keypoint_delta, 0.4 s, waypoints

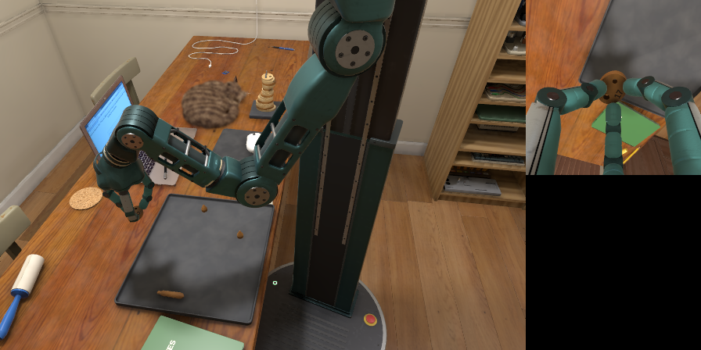R -306 609 575, 0 100 0, 97 0 -22, 23, tips 0 -18 153, 18 11 153, -18 10 153. Base. Camera 827, -1 67 75, 100 2 0

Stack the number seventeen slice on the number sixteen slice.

R501500501513499497485499503t500510496i487492493m513493494 B434500499
